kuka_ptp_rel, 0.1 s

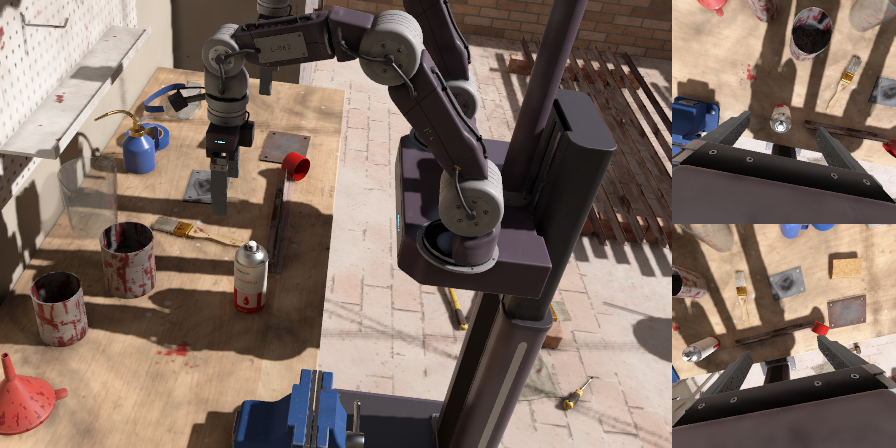R joints 2 22 77 0 81 -2, 454 -205 1220, 0 0 -100, 0 -100 0, 110. L joints -6 30 78 0 72 6, 481 144 1159, 0 0 -100, 0 -100 0, 110. Torso joints 771. Camera 304 1121 1846, -2 -80 -60, -99 -6 11

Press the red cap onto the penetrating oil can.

R: PTP_REL {A1 1.34, A2 0.24, A3 1.17, A4 0.06, A5 -0.89, A6 0.15}
R: GRIP(101.0)
L: PTP_REL {A1 1.24, A2 -0.28, A3 0.18, A4 0.00, A5 0.10, A6 -1.25}
